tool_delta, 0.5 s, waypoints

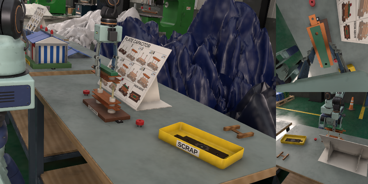R -105 287 1211, 0 100 0, 87 0 50, 55. Base. Camera 457, 3 29 96, 100 -9 0

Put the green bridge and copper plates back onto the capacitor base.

R495507509499500500491 B500500500
